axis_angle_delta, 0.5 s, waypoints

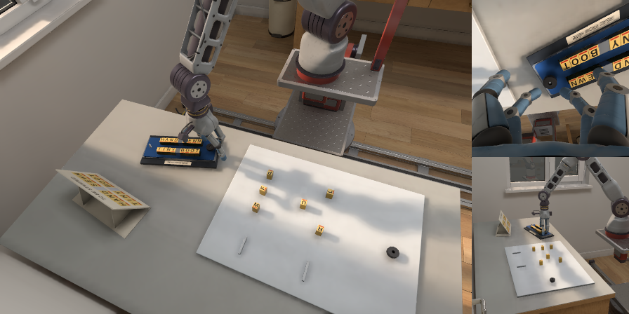R 741 -242 63, 0 0 -100, -15 -99 0, 126, tips 18 -72 146, 18 75 145, -18 24 147, -18 -24 147. Camera 1184 109 758, -50 -29 -82, -39 92 -8

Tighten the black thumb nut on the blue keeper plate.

position: -2.6 0.4 0.0; rotation: 0.00 -0.01 1.00 3.0; gripper: 8.2; thumb: 0.0 2.6 0.1; index: 0.0 -2.6 0.2; middle: 0.0 0.0 0.0; ring: 0.0 0.0 0.0
